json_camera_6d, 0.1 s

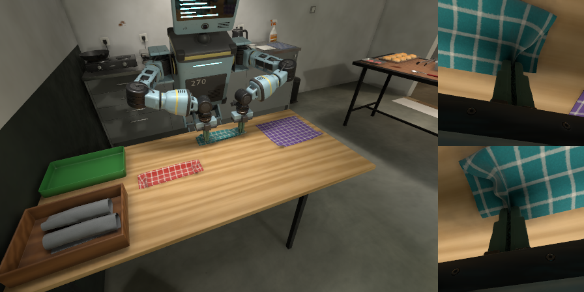R -68 -42 1158, 2 78 63, 94 -22 25, 2. L 128 -93 1218, 1 77 64, 94 -22 25, 3. Base. Camera 681, -4 -81 -59
{"right": {"position": [-0.068, -0.042, 1.158], "rotation": [-0.336, -0.586, 0.738, 0.942, -0.224, 0.250], "gripper": 0.002}, "left": {"position": [0.128, -0.093, 1.218], "rotation": [-0.338, -0.596, 0.729, 0.941, -0.224, 0.254], "gripper": 0.003}, "base": [0.000, 0.000, 0.000]}

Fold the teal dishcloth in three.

{"right": {"position": [-0.067, -0.035, 1.158], "rotation": [-0.336, -0.585, 0.739, 0.942, -0.225, 0.250], "gripper": 0.000}, "left": {"position": [0.131, -0.084, 1.217], "rotation": [-0.339, -0.594, 0.729, 0.941, -0.224, 0.254], "gripper": 0.006}, "base": [0.000, 0.000, 0.000]}
